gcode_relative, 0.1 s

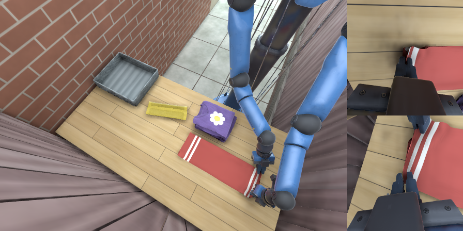R 531 244 45, 45 39 -80, 45 -88 -17, 10. L 656 249 40, -2 -10 -99, -17 -98 10, 3. Base. Camera 827 -95 977, -35 -23 -91, -50 87 -3

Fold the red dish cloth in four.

T1 G91 G1 X0.3 Y-6.4 Z6.1 A1.3 B0.7 C0.6 S5.7
T2 G91 G1 X0.2 Y-6.4 Z6.0 A-0.5 B0.0 C0.0 S0.1
